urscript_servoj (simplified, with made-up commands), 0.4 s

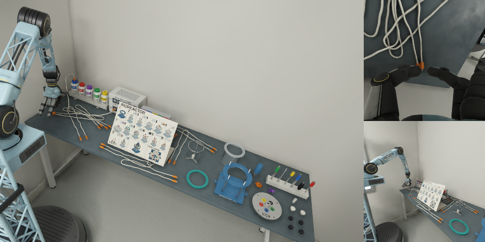R joints -14 54 12 102 -18 30 -151, 646 251 875, -7 -1 -100, -99 -14 8, 13, tips 0 -20 158, 30 125 157, 0 17 159, -30 125 157. Torso joints 650. Base. Camera -469 -833 2015, 77 12 -62, 28 -94 17
servoj([-0.2384, 0.9470, 0.2092, 1.7793, -0.3138, 0.5222, -2.6329])
rq_move(233)
set_thumb([0.000, -0.020, 0.158])
set_index([0.030, 0.125, 0.157])
set_middle([0.000, 0.017, 0.159])
set_ring([-0.030, 0.125, 0.157])
set_torso([0.650])
set_base([0.000, 0.000, 0.0000])

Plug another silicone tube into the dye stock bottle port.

servoj([-0.2578, 1.0042, 0.1848, 1.7562, -0.2775, 0.4756, -2.5382])
rq_move(232)
set_thumb([0.000, -0.019, 0.158])
set_ring([-0.030, 0.124, 0.158])
set_base([0.000, 0.000, -0.0003])
